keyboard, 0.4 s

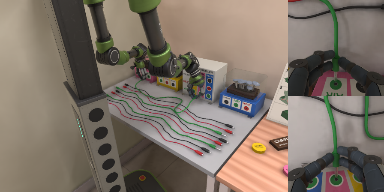R 250 649 1098, -3 99 13, -76 -11 65, 5, tips 0 -12 144, 12 10 146, -12 11 147. L -74 650 1429, 11 99 -5, -63 11 77, 5, tips 0 12 143, 12 -10 146, -12 -11 146. Base. Camera 701, -5 49 87, 100 10 0

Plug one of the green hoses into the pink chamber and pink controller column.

R> d9 f2 w9 l1 x5 L> d8 f2 w9 x5
